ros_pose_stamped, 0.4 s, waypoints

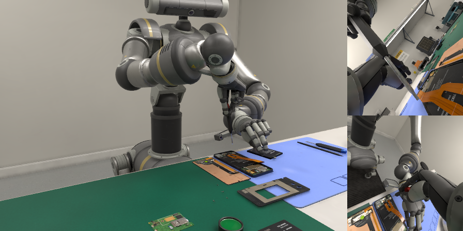R 672 -138 136, -4 6 -100, -50 86 8, 0, tips 11 36 103, 20 46 107, 3 37 103, -9 36 47, -18 35 43. L 780 -107 55, 82 -10 -57, -48 43 -76, 7, tips 13 -29 104, 20 -49 106, 5 -49 105, -8 -34 56, -18 -33 50. Camera 1250 -619 298, -86 46 -23, 48 88 0
right_pose: {position: {x: 0.6724, y: -0.1378, z: 0.1363}, orientation: {x: 0.258, y: -0.965, z: -0.036, w: 0.013}}
right_gripper: {position: 0.0000}
right_thumb: {thumb_x: 0.0108, thumb_y: 0.0362, thumb_z: 0.1034}
right_index: {index_x: 0.0203, index_y: 0.0460, index_z: 0.1066}
right_middle: {middle_x: 0.0027, middle_y: 0.0374, middle_z: 0.1028}
right_ring: {ring_x: -0.0087, ring_y: 0.0359, ring_z: 0.0469}
right_little: {little_x: -0.0183, little_y: 0.0348, little_z: 0.0431}
left_pose: {position: {x: 0.7799, y: -0.1069, z: 0.0551}, orientation: {x: -0.454, y: 0.760, z: -0.283, w: 0.368}}
left_gripper: {position: 0.0067}
left_thumb: {thumb_x: 0.0127, thumb_y: -0.0295, thumb_z: 0.1043}
left_index: {index_x: 0.0202, index_y: -0.0488, index_z: 0.1057}
left_middle: {middle_x: 0.0054, middle_y: -0.0487, middle_z: 0.1052}
left_ring: {ring_x: -0.0082, ring_y: -0.0337, ring_z: 0.0556}
left_little: {little_x: -0.0182, little_y: -0.0329, little_z: 0.0502}

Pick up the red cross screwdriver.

right_pose: {position: {x: 0.6707, y: -0.1387, z: 0.1402}, orientation: {x: 0.166, y: -0.986, z: -0.020, w: 0.021}}
right_thumb: {thumb_x: 0.0128, thumb_y: 0.0532, thumb_z: 0.0954}
right_index: {index_x: 0.0169, index_y: 0.0314, index_z: 0.1008}
right_middle: {middle_x: 0.0038, middle_y: 0.0329, middle_z: 0.1001}
right_ring: {ring_x: -0.0090, ring_y: 0.0353, ring_z: 0.0472}
right_little: {little_x: -0.0177, little_y: 0.0340, little_z: 0.0438}
left_pose: {position: {x: 0.7615, y: -0.0854, z: 0.0643}, orientation: {x: -0.506, y: 0.724, z: -0.349, w: 0.314}}
left_gripper: {position: 0.0224}
left_thumb: {thumb_x: 0.0127, thumb_y: -0.0202, thumb_z: 0.1043}
left_index: {index_x: 0.0202, index_y: -0.0582, index_z: 0.1056}
left_middle: {middle_x: 0.0054, middle_y: -0.0582, middle_z: 0.1052}
left_ring: {ring_x: -0.0090, ring_y: -0.0337, ring_z: 0.0552}
left_little: {little_x: -0.0180, little_y: -0.0330, little_z: 0.0498}
